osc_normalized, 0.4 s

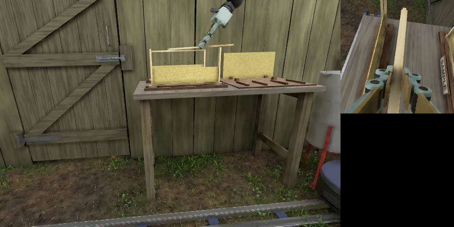R 799 -689 1074, 59 -15 -80, -24 -97 0, 18. Base. Camera 1434 490 1007, -31 -90 -30, -94 33 -3

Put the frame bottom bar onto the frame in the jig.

[0.503, 0.187, 0.168, 0.011, 0.010, 0.009, 1.00, 0.000, 0.000, 0.000]
